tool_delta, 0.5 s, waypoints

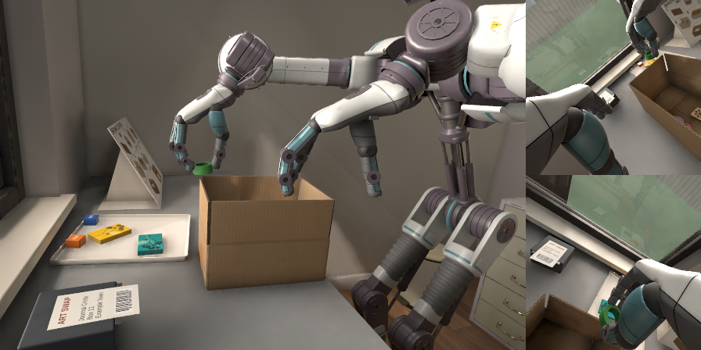R -126 154 691, 7 100 3, -97 7 -22, 35, tips 22 27 153, 30 83 154, 6 83 155. L 121 132 490, -1 100 1, 100 1 6, 119, tips 21 14 152, 30 -130 154, 6 -130 155. Base. Camera 1177, 2 25 97, 100 -7 0

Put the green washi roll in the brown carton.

R514343531507500495486t501513498i499494499m500494499 L500500500500500500500t500500500i500500500m500500500 B500500500
